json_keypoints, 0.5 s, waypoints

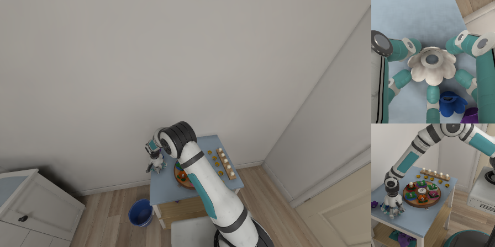R 566 318 28, 6 1 -100, 99 15 6, 58, tips 0 -36 147, 35 -11 147, 22 30 147, -22 30 147, -35 -11 147. Base. Camera 28 178 873, 77 -10 -63, -13 -99 0
{"arm": {"points": [558.7, 317.2, 147.3, 527.6, 312.2, 25.2, 604.4, 324.3, 30.0], "thumb": [0.0, -36.0, 146.6], "index": [35.2, -11.2, 146.8], "middle": [22.0, 30.3, 146.9], "ring": [-22.0, 30.3, 146.7], "little": [-35.5, -11.2, 146.6]}, "base": [0.0, 0.0, 0.000]}

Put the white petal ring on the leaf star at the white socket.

{"arm": {"points": [558.0, 314.2, 163.3, 535.7, 310.7, 41.6, 595.0, 319.9, 45.3], "thumb": [0.0, -31.9, 146.5], "index": [29.6, -9.9, 145.2], "middle": [18.0, 25.2, 145.0], "ring": [-18.9, 25.2, 144.9], "little": [-29.8, -9.9, 144.9]}, "base": [0.0, 0.1, 0.000]}
